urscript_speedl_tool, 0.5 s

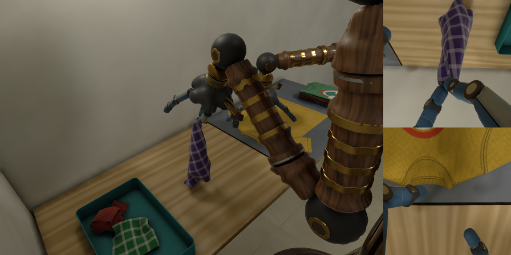R 265 654 958, -1 100 1, -11 1 -99, 90, tips 0 -55 179, 146 0 157, 0 55 179, -145 0 158. L 0 439 696, -25 88 41, -16 38 -91, 0, tips 0 7 180, 116 0 177, 0 -11 180, -116 0 177. Base. Camera 778, -4 57 82, 100 8 0

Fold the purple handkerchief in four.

speedl(in_tool([0.000, 0.000, 0.000, 0.00, 0.00, 0.00]), a=5) # right
rq_move(138) # right
set_thumb([0.000, 0.000, 0.000]) # right
set_index([0.000, 0.000, 0.000]) # right
set_middle([0.000, 0.000, 0.000]) # right
set_ring([0.000, 0.000, 0.000]) # right
speedl(in_tool([0.000, 0.000, 0.000, 0.00, 0.00, 0.00]), a=5) # left
rq_move(255) # left
set_thumb([0.000, 0.000, 0.000]) # left
set_index([0.000, 0.000, 0.000]) # left
set_middle([0.000, 0.000, 0.000]) # left
set_ring([0.000, 0.000, 0.000]) # left
set_base([0.000, 0.000, 0.000])
